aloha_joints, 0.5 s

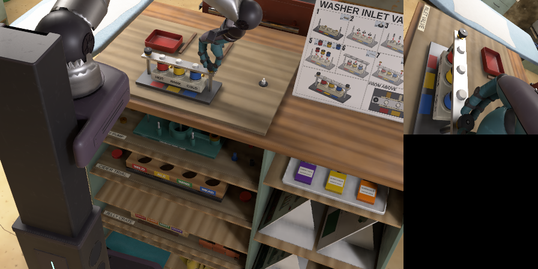R joints 1 74 -58 91 -86 -89 31, 482 -201 1004, 0 -1 -100, 51 86 -1, 16, tips 15 28 124, 23 59 125, 6 59 125, -10 42 56, -22 42 51. Torso joints 882. Base. Camera -699 -501 1856, 71 19 -68, 29 -96 3
[0.022, 1.290, -1.008, 1.595, -1.502, -1.552, 0.549, 0.17, 0.015, 0.028, 0.124, 0.023, 0.059, 0.125, 0.006, 0.059, 0.125, -0.010, 0.042, 0.056, -0.022, 0.042, 0.051, 0.882, 0.000, 0.000, 0.000]

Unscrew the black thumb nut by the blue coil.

[-0.003, 1.404, -1.028, 1.181, -2.096, -1.779, -0.210, 0.02, 0.016, 0.043, 0.119, 0.022, 0.050, 0.122, 0.006, 0.051, 0.122, -0.010, 0.043, 0.056, -0.021, 0.042, 0.051, 0.882, 0.000, 0.000, -0.001]
